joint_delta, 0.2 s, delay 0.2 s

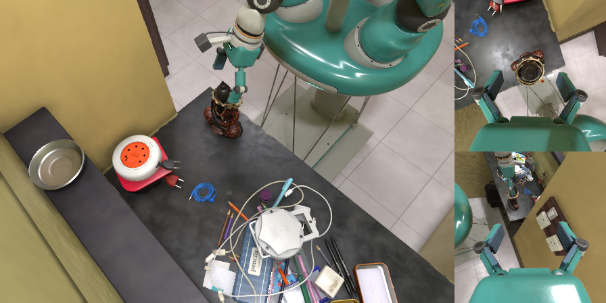R joints 48 -12 104 45 88 46, 353 -340 397, 53 68 -51, 84 -39 37, 96. L joints -33 31 111 141 -31 36, 483 -31 168, 36 -17 -92, -44 -90 0, 96. Torso joints 525. Camera 795 331 748, -29 -36 -89, -70 71 -6

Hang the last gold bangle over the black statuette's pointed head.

L467392519574414440501
